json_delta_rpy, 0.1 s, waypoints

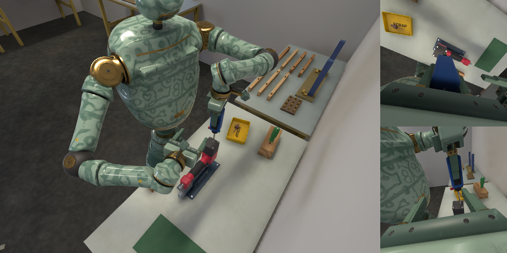R 355 -108 385, -38 91 -17, 92 38 -2, 85. L 354 15 394, 1 0 -100, 38 -92 1, 42. Base. Camera 682 -433 968, -48 45 -75, 67 74 2

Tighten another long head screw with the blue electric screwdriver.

{"right": {"position": {"x": 0.1, "y": 0.7, "z": -0.6}, "rotation": {"roll": -0.1, "pitch": -0.7, "yaw": 0.0}}, "left": {"position": {"x": 8.3, "y": -4.9, "z": -6.0}, "rotation": {"roll": 0.4, "pitch": -0.2, "yaw": -0.4}, "grip": 0.29}, "base": {"forward": 0.3, "left": -0.1, "turn_left": 0.0}}
